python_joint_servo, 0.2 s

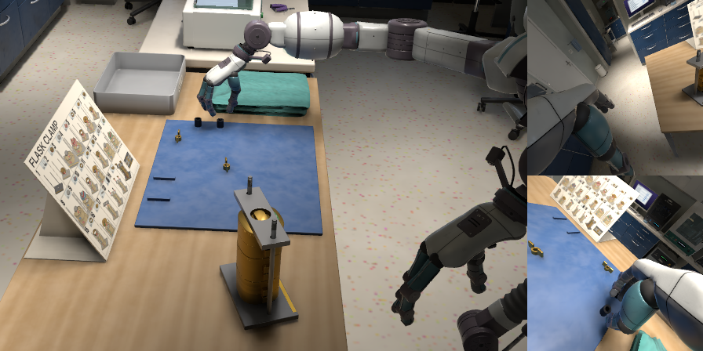R joints 95 63 -66 66 92 -54 -21, 852 -601 75, 1 0 -100, 96 29 1, 36, tips 21 30 153, 34 86 155, 9 87 154. L joints 83 111 -38 136 81 -73 58, 475 491 322, 1 0 -100, -92 -39 -1, 119, tips 22 14 152, 30 -130 154, 6 -130 154. Torso joints 437. Base. Camera 792 1243 1019, -4 -84 -54, -100 2 4
right.servo_j([1.653, 1.103, -1.147, 1.146, 1.604, -0.939, -0.365])
right.gripper.move(0.036)
right.move_thumb(0.021, 0.030, 0.153)
right.move_index(0.034, 0.086, 0.155)
right.move_middle(0.009, 0.087, 0.154)
left.servo_j([1.440, 1.933, -0.664, 2.371, 1.411, -1.269, 1.011])
left.gripper.move(0.119)
left.move_thumb(0.022, 0.014, 0.152)
left.move_index(0.030, -0.130, 0.154)
left.move_middle(0.006, -0.130, 0.154)
torso.move(0.437)
base.move(0.000, 0.000, 0.000)

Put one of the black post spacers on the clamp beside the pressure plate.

right.servo_j([1.626, 1.091, -1.143, 1.132, 1.610, -0.918, -0.386])
